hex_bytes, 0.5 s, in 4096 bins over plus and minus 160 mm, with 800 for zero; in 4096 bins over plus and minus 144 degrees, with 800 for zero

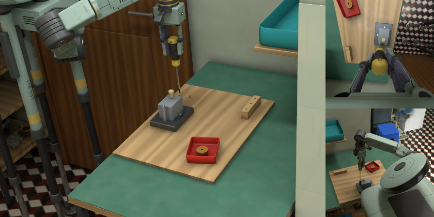R -50 741 1573, 0 100 0, -89 0 45, 31. Base. Camera 1008, -6 52 85, 99 11 0

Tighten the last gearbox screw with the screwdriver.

7E17D57FD7FC80349AFFF800800800
